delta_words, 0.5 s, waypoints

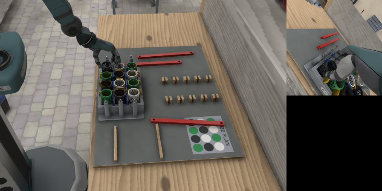R -144 721 895, 1 100 -3, 94 0 35, 39, tips 15 19 124, 24 73 126, 6 73 126. Base. Camera 843, 1 71 70, 100 -2 0

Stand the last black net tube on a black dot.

R up 6 tipaway 0 open 10t500494500i500506500m500506500 B500500500
